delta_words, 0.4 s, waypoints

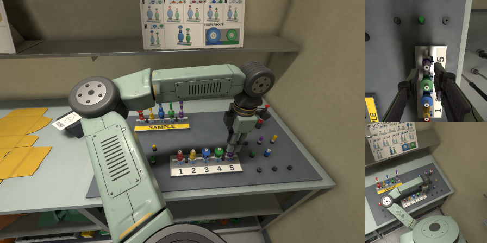R 174 415 343, 0 100 0, 7 0 -100, 29. Base. Camera 535, 0 67 74, 100 0 0

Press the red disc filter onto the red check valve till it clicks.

R left 156 up 11 away 17 tipaway 0 open 10 B500500500
